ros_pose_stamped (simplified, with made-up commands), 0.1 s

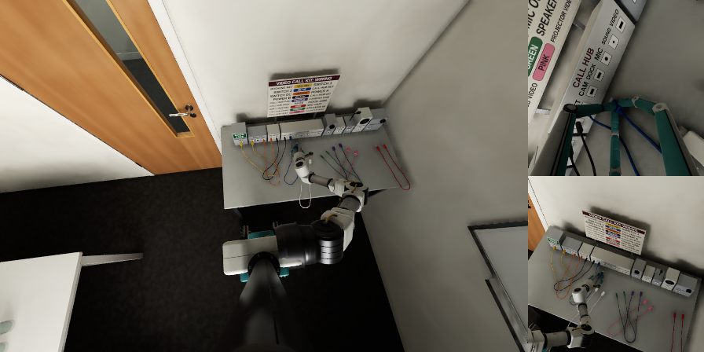R 690 -343 16, 84 -15 -53, -52 10 -85, 8, tips 0 -6 197, 13 4 199, -11 4 200. Base. Camera 32 -17 1203, 36 -4 -93, -13 -99 0
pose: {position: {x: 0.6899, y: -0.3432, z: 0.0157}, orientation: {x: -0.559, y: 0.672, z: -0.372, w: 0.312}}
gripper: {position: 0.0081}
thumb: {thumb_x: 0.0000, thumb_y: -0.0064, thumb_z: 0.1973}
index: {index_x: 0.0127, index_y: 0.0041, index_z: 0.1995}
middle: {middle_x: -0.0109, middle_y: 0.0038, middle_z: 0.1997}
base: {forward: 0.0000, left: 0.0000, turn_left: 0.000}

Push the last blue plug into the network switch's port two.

pose: {position: {x: 0.6900, y: -0.3431, z: 0.0330}, orientation: {x: -0.559, y: 0.672, z: -0.372, w: 0.312}}
gripper: {position: 0.0000}
thumb: {thumb_x: 0.0000, thumb_y: 0.0016, thumb_z: 0.1944}
index: {index_x: -0.0053, index_y: -0.0030, index_z: 0.1925}
middle: {middle_x: 0.0071, middle_y: -0.0042, middle_z: 0.1926}
base: {forward: 0.0000, left: -0.0001, turn_left: 0.000}
